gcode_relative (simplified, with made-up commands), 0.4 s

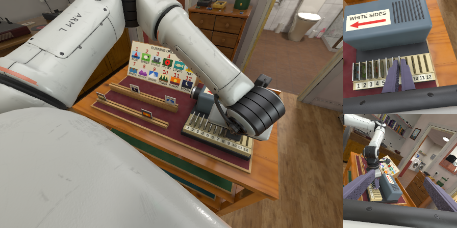R 380 -229 356, 37 92 -7, 86 -32 41, 128. L 464 73 87, 53 12 -84, 22 -97 0, 7. Base. Head 39 49. Camera 131 49 466, 51 41 -75, 63 -78 0

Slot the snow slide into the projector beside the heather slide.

T2 G91 G1 X0.0 Y8.8 Z31.5 A-0.4 B0.4 C6.7 S17.9
